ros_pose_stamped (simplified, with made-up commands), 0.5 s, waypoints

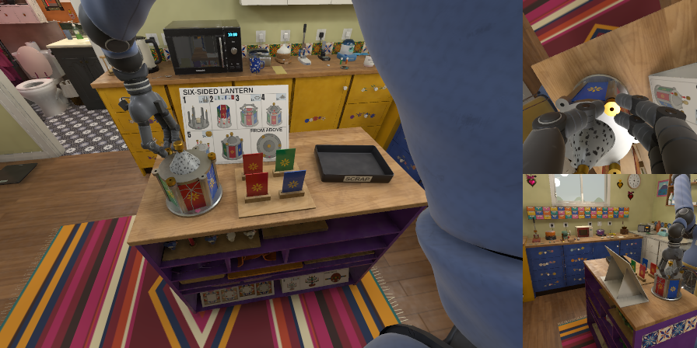R 717 187 169, -8 -7 -99, 90 -43 -4, 14, tips 0 -19 177, 15 17 177, -15 18 177. Camera 137 -15 554, 72 -13 -68, -18 -98 0
pose: {position: {x: 0.7167, y: 0.1867, z: 0.1695}, orientation: {x: 0.845, y: 0.532, z: -0.052, w: 0.011}}
gripper: {position: 0.0141}
thumb: {thumb_x: 0.0000, thumb_y: -0.0193, thumb_z: 0.1768}
index: {index_x: 0.0152, index_y: 0.0171, index_z: 0.1768}
middle: {middle_x: -0.0152, middle_y: 0.0176, middle_z: 0.1774}

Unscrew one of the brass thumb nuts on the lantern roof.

pose: {position: {x: 0.7188, y: 0.1883, z: 0.1819}, orientation: {x: 0.994, y: 0.098, z: -0.041, w: 0.034}}
gripper: {position: 0.0273}
thumb: {thumb_x: 0.0000, thumb_y: -0.0250, thumb_z: 0.1768}
index: {index_x: 0.0152, index_y: 0.0239, index_z: 0.1778}
middle: {middle_x: -0.0152, middle_y: 0.0244, middle_z: 0.1784}
